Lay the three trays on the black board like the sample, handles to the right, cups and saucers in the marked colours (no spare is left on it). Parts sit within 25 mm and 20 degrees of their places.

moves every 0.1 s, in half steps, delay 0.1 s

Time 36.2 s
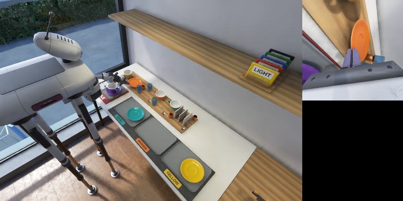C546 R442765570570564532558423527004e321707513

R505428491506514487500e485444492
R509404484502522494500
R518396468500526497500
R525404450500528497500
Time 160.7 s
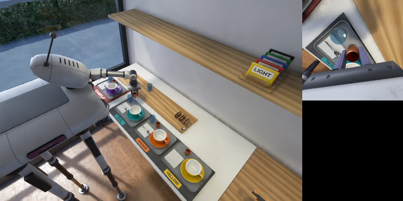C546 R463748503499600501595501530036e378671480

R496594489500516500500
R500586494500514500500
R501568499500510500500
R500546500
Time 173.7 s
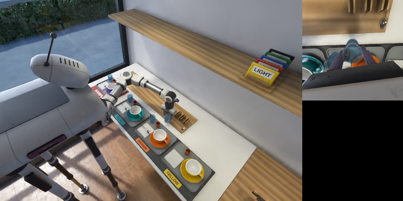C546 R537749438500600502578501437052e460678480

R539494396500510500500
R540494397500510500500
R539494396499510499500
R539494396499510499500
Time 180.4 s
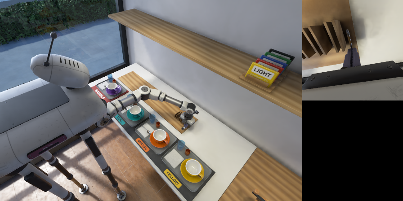C546 R572765433500600502571502430003e487692460

R469428430499450501500
R464442417500450500500
R460456409500450500500
R459466405500448500500
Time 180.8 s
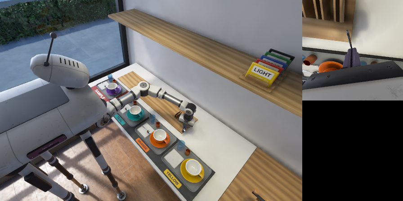C546 R565752415500600502592501461003e487683459

R457472403500448500500
R457478403500450500500
R457486401499448501500
R457492401497448500500
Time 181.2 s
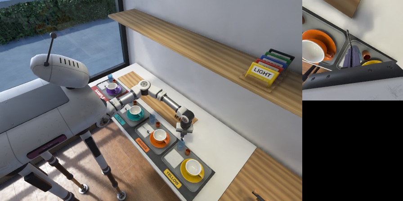C546 R556748394500600502600500498003e490678454

R456506402499448499500
R457522403500448500500
R462544413500448500500
R470566428500448500500
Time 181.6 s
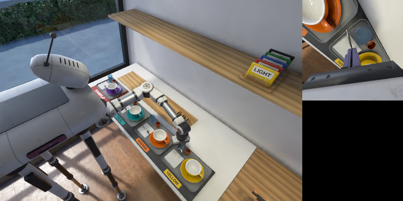C546 R547752374501600502593499536003e495677446

R478580449500452500500
R487582470499458499500
R495568488499468499500
R498548496499482501500
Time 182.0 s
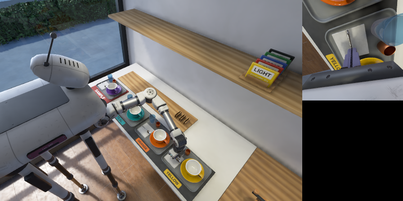C546 R544767366501600502579498561003e499683441

R500528500500492500500
R500510500
hold
hold
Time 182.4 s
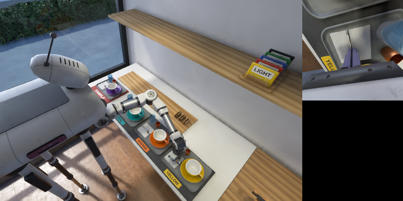C546 R544772366501600502576498565003e500687440

R500500500500500500540
R500500500500500500540
R500500500500500500540
R500500500500500500540
R500500500500500500540
R500500500500500500540
R500500500500500500540
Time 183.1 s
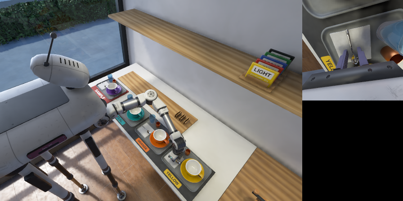C546 R544772366501600502576498565043e500687440

R500500500500500500540
R500500500500500500540
R500500500500500500540
R500500500500500500533
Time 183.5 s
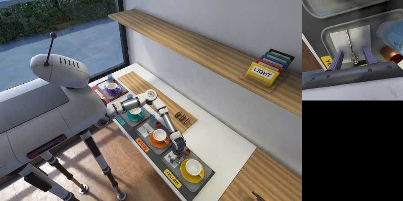C546 R544772366501600502576498565073e500687440

hold
hold
hold
R499484499
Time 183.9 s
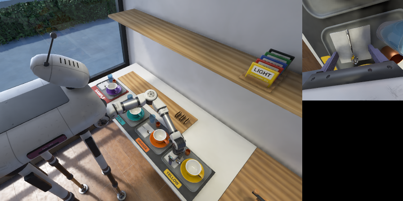C546 R544772366501600502576498565092e500687440

R497454497
R490424491
R481408483
R472406478
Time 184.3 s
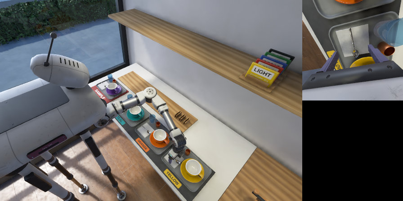C546 R542758364501600502576498566092e498679440

R469410475e493458496
R472420475
R476436479
R482460484
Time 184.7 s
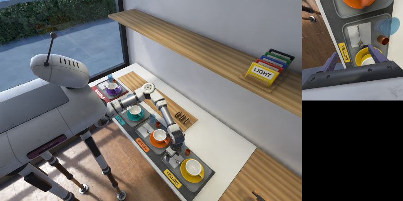C546 R536741359501600502575498566092e497670439

R493484493
hold
hold
R500500500
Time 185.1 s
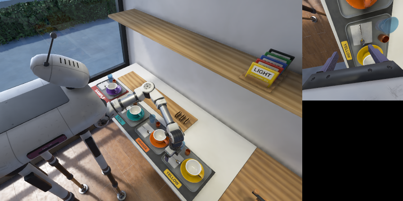C546 R535739358501600502575498566092e497669439

hold
hold
hold
hold
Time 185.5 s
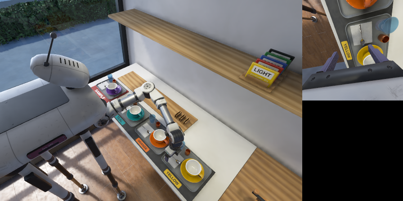C546 R535739358501600502575498566092e497669439

hold
hold
hold
hold
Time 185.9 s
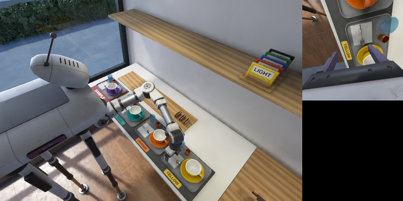C546 R535739358501600502575498566092e497669439

done
